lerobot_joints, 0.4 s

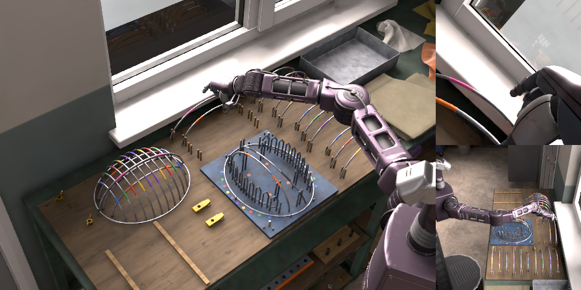R joints 99 55 -105 63 62 -43 48, 664 -445 135, 24 -11 -96, 88 -39 26, 56, tips 12 -8 104, 13 85 105, 6 36 63, -8 34 56, -18 33 51. Torso joints 615. Base. Camera 237 727 1269, 23 -65 -73, -93 -36 3
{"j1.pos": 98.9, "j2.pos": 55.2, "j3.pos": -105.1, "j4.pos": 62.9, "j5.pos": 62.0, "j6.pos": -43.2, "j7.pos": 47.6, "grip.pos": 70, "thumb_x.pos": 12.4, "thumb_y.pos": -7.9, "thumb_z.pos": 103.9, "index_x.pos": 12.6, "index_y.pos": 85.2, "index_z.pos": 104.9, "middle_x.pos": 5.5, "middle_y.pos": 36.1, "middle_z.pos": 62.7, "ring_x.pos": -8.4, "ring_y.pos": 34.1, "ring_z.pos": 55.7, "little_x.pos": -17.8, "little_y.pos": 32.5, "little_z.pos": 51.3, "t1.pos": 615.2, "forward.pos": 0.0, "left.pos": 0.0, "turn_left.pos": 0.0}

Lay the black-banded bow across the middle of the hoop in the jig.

{"j1.pos": 105.9, "j2.pos": 64.6, "j3.pos": -106.8, "j4.pos": 77.5, "j5.pos": 71.4, "j6.pos": -42.3, "j7.pos": 32.5, "grip.pos": 31, "thumb_x.pos": 12.5, "thumb_y.pos": 14.4, "thumb_z.pos": 104.5, "index_x.pos": 12.7, "index_y.pos": 62.7, "index_z.pos": 105.1, "middle_x.pos": 5.5, "middle_y.pos": 36.1, "middle_z.pos": 62.5, "ring_x.pos": -8.4, "ring_y.pos": 34.2, "ring_z.pos": 55.3, "little_x.pos": -17.3, "little_y.pos": 32.6, "little_z.pos": 50.8, "t1.pos": 613.8, "forward.pos": 0.0, "left.pos": 0.1, "turn_left.pos": 0.0}
